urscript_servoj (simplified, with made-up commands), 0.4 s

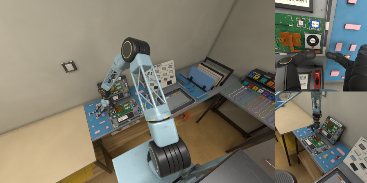R joints 10 54 29 106 -40 30 -50, 678 162 39, -1 8 -100, -8 99 8, 29, tips 0 -27 158, 30 123 159, 0 25 160, -30 124 157. Torso joints 563. Base. Camera 12 168 935, 62 -30 -72, -44 -90 0
servoj([0.1709, 0.9410, 0.5115, 1.8531, -0.6949, 0.5223, -0.8753])
rq_move(207)
set_thumb([0.000, -0.027, 0.158])
set_index([0.030, 0.123, 0.159])
set_middle([0.000, 0.025, 0.160])
set_ring([-0.030, 0.124, 0.157])
set_torso([0.563])
set_base([0.000, 0.000, 0.0000])

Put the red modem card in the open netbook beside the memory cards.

servoj([-0.0132, 0.9803, 0.4898, 1.7170, -0.6966, 0.6187, -0.7273])
rq_move(206)
set_thumb([0.000, -0.028, 0.158])
set_index([0.030, 0.125, 0.156])
set_ring([-0.030, 0.124, 0.158])
